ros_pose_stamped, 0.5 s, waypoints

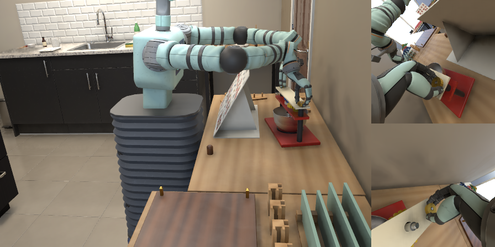R 590 -214 174, 0 0 -100, 52 -85 0, 18, tips 5 24 103, 21 51 105, 6 58 106. L 546 36 173, 0 -1 -100, 25 97 -1, 18, tips 16 -25 104, 19 -58 105, 4 -53 104. Base. Camera 391 -1502 605, -17 91 -36, 98 16 -7
right_pose: {position: {x: 0.5895, y: -0.2137, z: 0.1741}, orientation: {x: 0.963, y: 0.271, z: -0.001, w: 0.000}}
right_gripper: {position: 0.0176}
right_thumb: {thumb_x: 0.0054, thumb_y: 0.0242, thumb_z: 0.1034}
right_index: {index_x: 0.0211, index_y: 0.0511, index_z: 0.1048}
right_middle: {middle_x: 0.0057, middle_y: 0.0576, middle_z: 0.1055}
left_pose: {position: {x: 0.5458, y: 0.0361, z: 0.1727}, orientation: {x: 0.123, y: 0.992, z: -0.004, w: 0.001}}
left_gripper: {position: 0.0176}
left_thumb: {thumb_x: 0.0156, thumb_y: -0.0253, thumb_z: 0.1037}
left_index: {index_x: 0.0188, index_y: -0.0581, index_z: 0.1052}
left_middle: {middle_x: 0.0041, middle_y: -0.0530, middle_z: 0.1042}
base: {forward: 0.0000, left: 0.0000, turn_left: 0.000}

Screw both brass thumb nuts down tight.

right_pose: {position: {x: 0.5853, y: -0.2169, z: 0.1747}, orientation: {x: 0.960, y: 0.281, z: -0.001, w: 0.000}}
right_gripper: {position: 0.0214}
right_thumb: {thumb_x: 0.0088, thumb_y: 0.0222, thumb_z: 0.1041}
right_index: {index_x: 0.0214, index_y: 0.0537, index_z: 0.1050}
right_middle: {middle_x: 0.0062, middle_y: 0.0593, middle_z: 0.1054}
left_pose: {position: {x: 0.5414, y: 0.0373, z: 0.1739}, orientation: {x: 0.109, y: 0.994, z: 0.001, w: -0.001}}
left_gripper: {position: 0.0211}
left_thumb: {thumb_x: 0.0157, thumb_y: -0.0230, thumb_z: 0.1038}
left_index: {index_x: 0.0188, index_y: -0.0594, index_z: 0.1053}
left_middle: {middle_x: 0.0044, middle_y: -0.0556, middle_z: 0.1047}
base: {forward: 0.0000, left: 0.0001, turn_left: 0.000}
